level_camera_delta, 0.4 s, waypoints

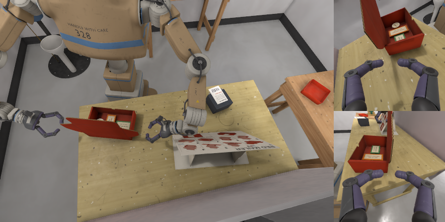R -482 752 232, 89 42 -15, -15 -5 -99, 24, tips 0 -21 130, 0 20 131. L -61 753 215, -82 56 3, 20 24 95, 29, tips 0 26 131, 0 -20 131. Base. Camera 889, 5 91 40, 100 -5 0

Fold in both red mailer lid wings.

R506501495505509493500t500500500i500500500 L483499479529474524494t500496499i500504499 B500500500
